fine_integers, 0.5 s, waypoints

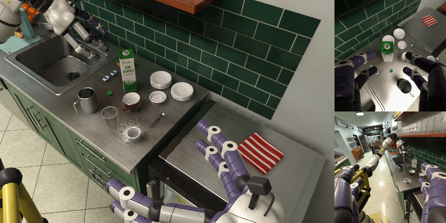R 487 17 469, -31 93 -17, 95 30 -12, 202, tips 29 -117 235, 29 116 235, -29 116 235, -29 -116 235. L 516 774 302, 63 -14 -76, -23 -97 -1, 96, tips 29 62 235, 29 -60 235, -29 -60 235, -29 60 235. Camera 372 -210 910, 30 60 -74, 90 -43 2
48716,1705,46922,-11480,-14009,-8117,20170,2948,-11659,23465,2948,11635,23472,-2948,11635,23472,-2948,-11636,23472,51557,77442,30217,28623,-3351,10497,9649,2948,6216,23485,2948,-5993,23481,-2948,-5993,23481,-2948,5989,23480

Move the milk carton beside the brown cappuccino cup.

48696,1686,46932,-11466,-14001,-8118,20170,2948,-11659,23465,2948,11634,23473,-2948,11634,23473,-2948,-11634,23473,58602,77288,23136,28655,-3231,10416,9946,2948,6244,23419,2948,-6256,23487,-2948,-6256,23487,-2948,6258,23486
